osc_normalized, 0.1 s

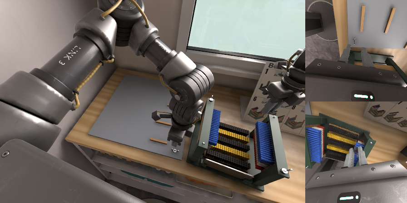R 573 -235 217, -1 0 -100, 54 -84 0, 14. L 396 41 108, 0 1 -100, 100 -7 0, 33. Base. Camera 123 28 629, 61 25 -76, 38 -93 0

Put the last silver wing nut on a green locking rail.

[0.043, -0.101, -0.021, -0.008, 0.001, -0.102, 1.00, -0.012, -0.009, -0.070, 0.000, 0.000, 0.000, 0.40, 0.000, 0.000, 0.000]
